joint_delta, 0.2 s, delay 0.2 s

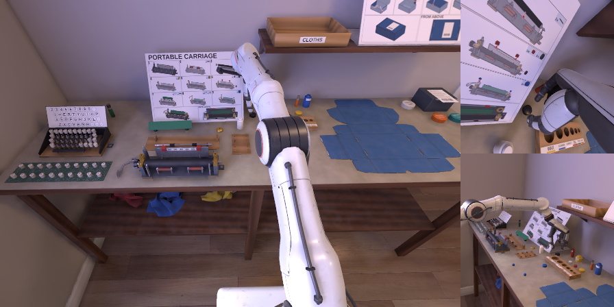R joints -7 55 38 -45 69 19, 900 29 63, -5 -8 -100, 91 -42 -2, 24, tips 21 34 177, 22 98 178, 8 62 106, -14 57 94, -30 55 84. Torso joints 409. Base. Camera 25 155 628, 71 -2 -71, -2 -100 0

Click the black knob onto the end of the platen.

R498499504499490509501t500500500i499500500m500500500r500500500l500500500 B500500500
